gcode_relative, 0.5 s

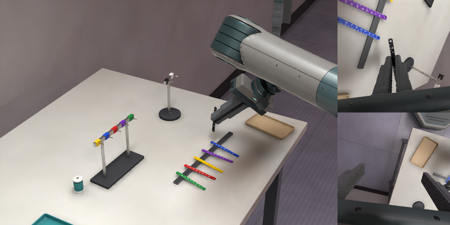R 500 -399 278, 0 0 -100, 0 100 0, 128. L 611 -133 77, 71 1 -70, 66 35 67, 8. Camera 175 1225 969, 34 -78 -52, -92 -39 -1

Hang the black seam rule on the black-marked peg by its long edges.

T2 G91 G1 X48.8 Y-24.6 Z4.2 A29.0 B-6.3 C-22.3 S0.0
